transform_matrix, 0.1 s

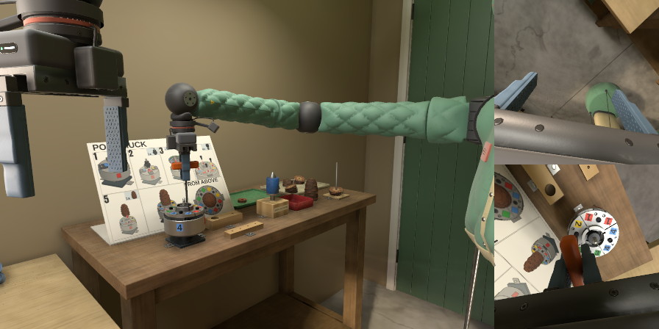R 885 9 176, 0 0 -100, -64 77 0, 15. L 705 567 294, 0 0 -100, 0 -100 0, 110. Base. Camera 447 827 350, 30 -94 -16, -95 -30 -1
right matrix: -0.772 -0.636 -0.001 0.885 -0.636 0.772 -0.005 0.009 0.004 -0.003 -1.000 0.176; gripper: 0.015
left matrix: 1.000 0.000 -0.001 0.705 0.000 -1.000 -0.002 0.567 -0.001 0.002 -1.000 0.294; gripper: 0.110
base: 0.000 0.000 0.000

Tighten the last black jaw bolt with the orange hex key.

right matrix: -0.984 -0.176 0.001 0.886 -0.176 0.984 -0.001 0.008 -0.001 -0.001 -1.000 0.177; gripper: 0.006
left matrix: 1.000 0.000 -0.001 0.705 0.000 -1.000 -0.003 0.566 -0.001 0.003 -1.000 0.294
